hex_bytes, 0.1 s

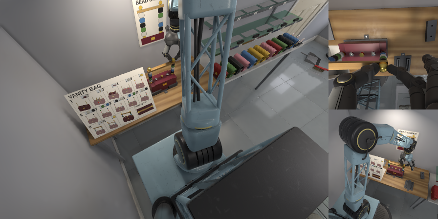R 58 570 720, 0 100 0, 91 0 41, 16, tips 0 -21 175, 30 97 176, 0 19 177, -30 94 176. Camera 799, 0 86 51, 100 0 0

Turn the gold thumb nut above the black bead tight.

7FC7FC7FF801801A11FD7800800800800800800800800800800800800
